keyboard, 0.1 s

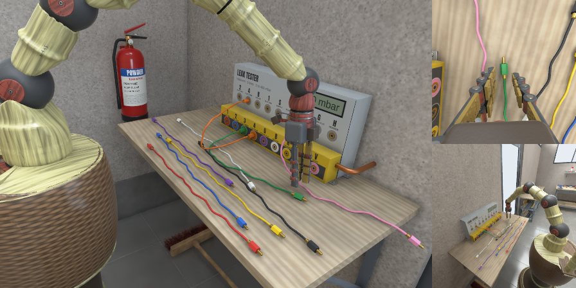R 261 457 739, 9 99 -10, -68 -1 -74, 30. Base. Camera 527, 2 43 90, 100 -4 0

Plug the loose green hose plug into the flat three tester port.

> a1 f12
